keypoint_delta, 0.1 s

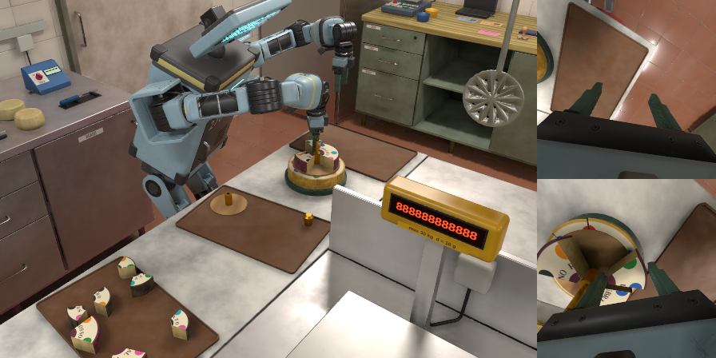R 155 898 1627, 0 100 0, -4 0 100, 72. L 277 791 1911, 0 100 0, 41 0 91, 81. Base. Camera 1003, 0 54 84, 100 1 0

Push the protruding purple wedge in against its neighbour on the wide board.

R499495505502495483501505495 B500500500
